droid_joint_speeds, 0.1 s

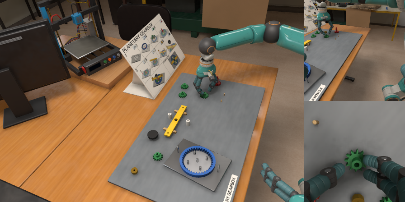R joints 86 80 -50 84 88 -90 5, 568 -403 785, 1 0 -100, 94 33 1, 24, tips 0 -22 146, 12 20 146, -12 20 146. L joints 42 46 26 125 -58 89 -129, 374 170 958, -4 -96 -26, -100 5 -5, 126, tips 0 75 145, 12 -74 147, -12 -74 147. Torso joints 334. Base. Camera 634 577 1575, 15 -74 -65, -99 -10 -12

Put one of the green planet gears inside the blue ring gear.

[-0.06, -0.04, -0.02, -0.03, -0.04, 0.08, -0.02, 0.81, 0.000, 0.000, 0.000, 0.000, 0.000, 0.000, 0.000, 0.000, 0.000, 0.00, 0.00, 0.00, 0.00, 0.00, 0.00, 0.00, 0.00, 0.000, 0.000, 0.000, 0.000, 0.000, 0.000, 0.000, 0.000, 0.000, 0.000, 0.000, 0.000, 0.00]
